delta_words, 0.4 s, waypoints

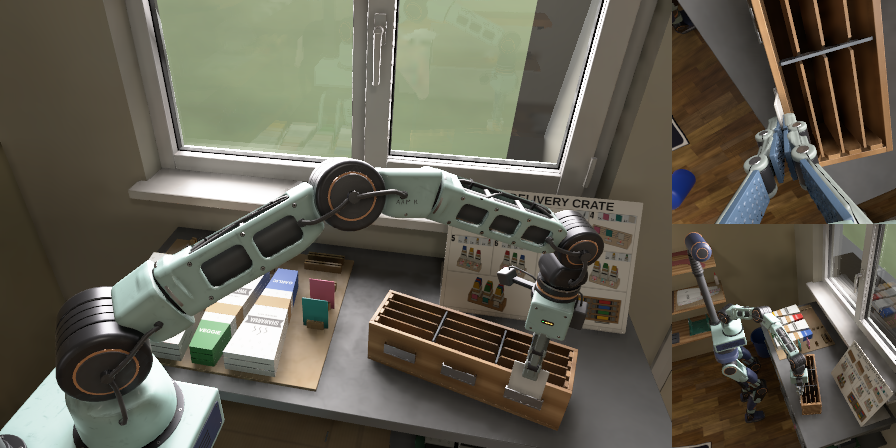R 346 706 604, 0 100 0, 46 0 89, 2. Base. Camera 846, 0 55 84, 100 1 0

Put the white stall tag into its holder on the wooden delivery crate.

R down 6 tipaway 0 close 1 B499500500
